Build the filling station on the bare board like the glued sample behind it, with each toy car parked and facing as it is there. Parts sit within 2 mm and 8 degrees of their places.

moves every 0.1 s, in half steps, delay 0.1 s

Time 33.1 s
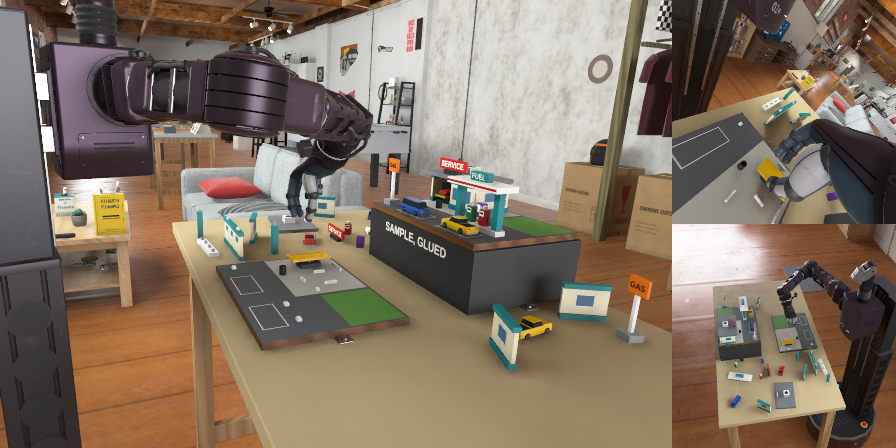C514 R488549467496600501443497582024t513521604i520557605m506558605r492534556l482533550e474499392

R595482481498546497500
R597492480498546497500
R599498480498548497500
R599502480498548497500
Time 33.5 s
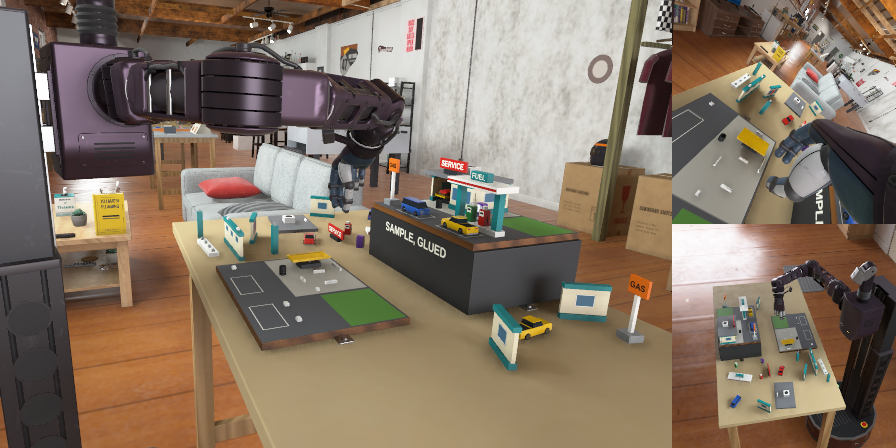C514 R507544463498600501472498596024t513521604i520557605m506558605r492534556l482533550e473499392

R595504481498546497500
R587504483498540497500
R573506486498532497500
R555506492498520497500
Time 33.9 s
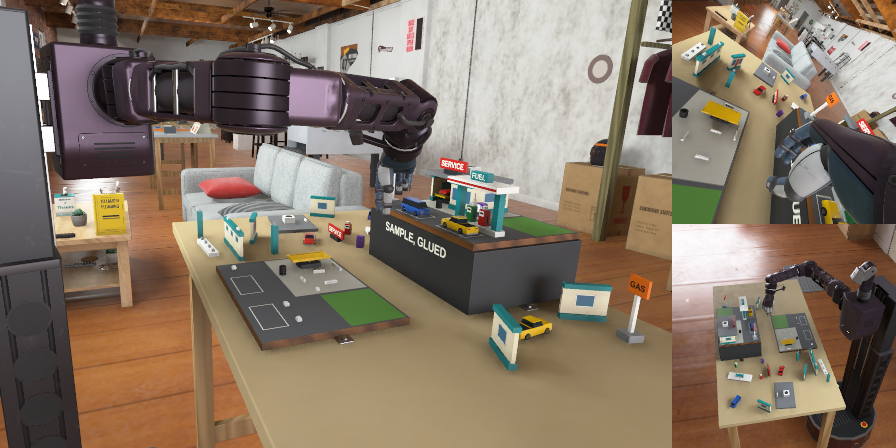C514 R525545458499600501502499600024t513521604i520557605m506558605r492534556l482533550e476499394

R535508494
R520506498499502498500
R509504500
R503500501
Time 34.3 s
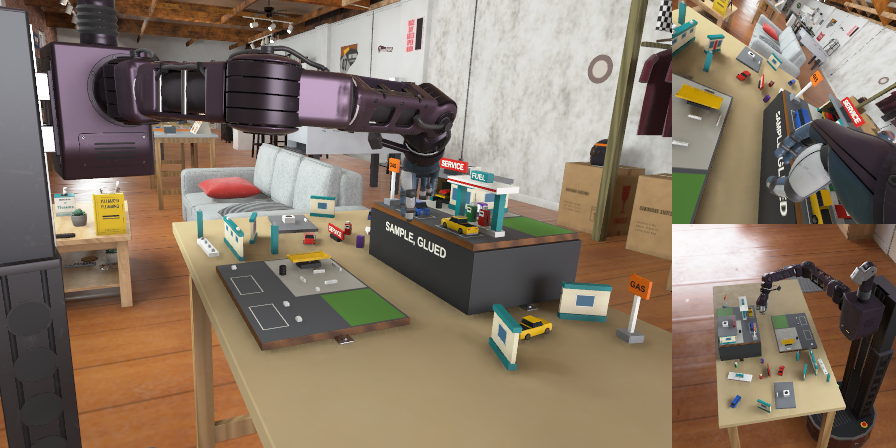C514 R534546457500600500511500599024t513521604i520557605m506558605r492534556l482533550e479499397

hold
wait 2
Rt500499500i500502500m500499500
Rt500493502i499509502m499493497
Rt500481502i497521502m498484482
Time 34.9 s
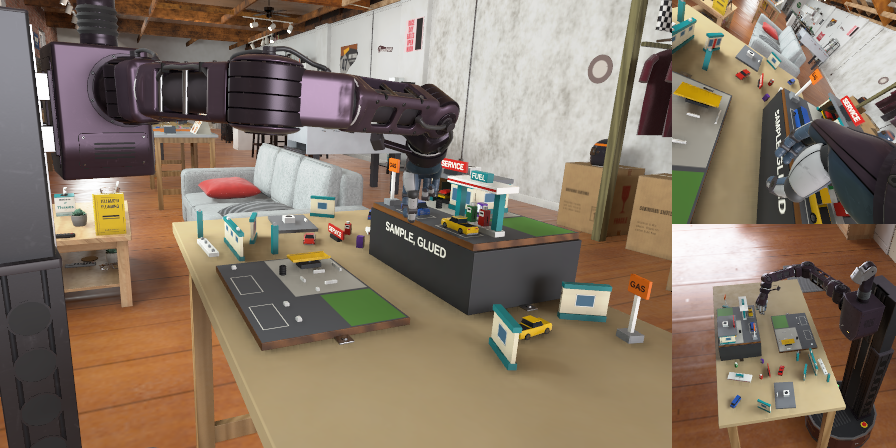C514 R534547457500600500511500599024t513521604i520558605m506557605r492534556l482533550e479499398

Rt500473499i496526499m499480466
Rt500476497i495521496m501487465
Ri495511496m501495477
hold
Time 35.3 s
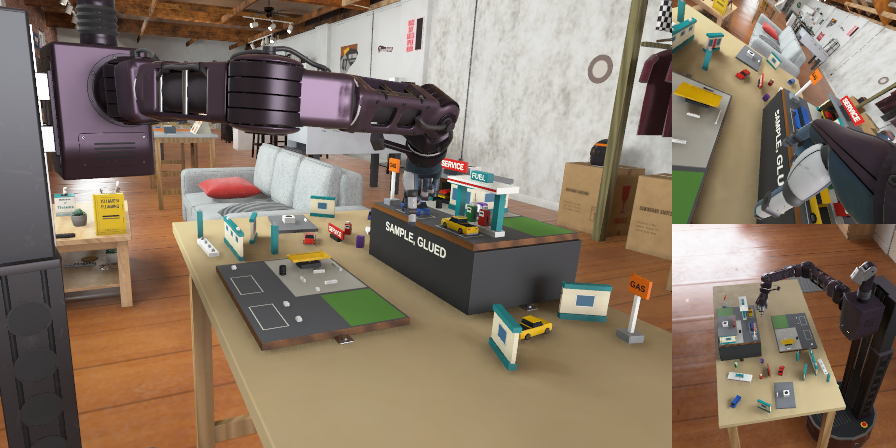C514 R534547457500600500511500599054t513494604i515583606m505537569r492534556l482533550e479499398

Rm500500496
hold
hold
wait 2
R485500522500498500500t500509501i500495500
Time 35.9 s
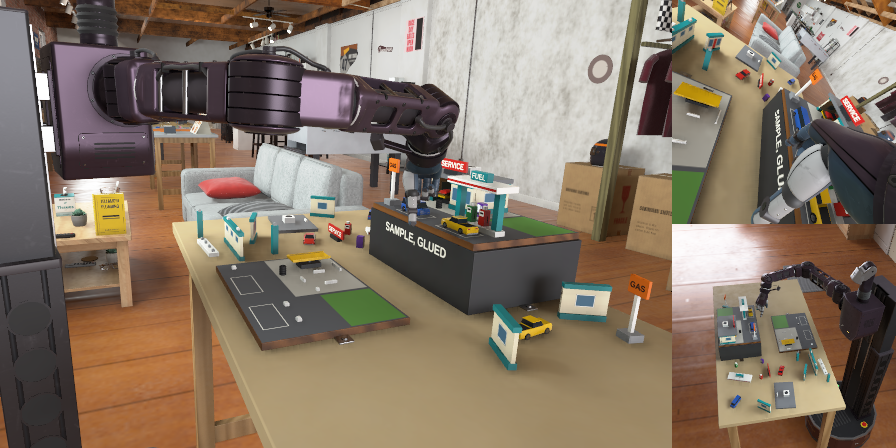C514 R534547457500600500511500599058t513490603i513585605m505537562r492534556l482533550e479499398

R471500546500494500500t500516501i500488500
R457498570500484500500t500515501
R451498583500474500500t500512500
R447498588500462500500t500506500i500492499
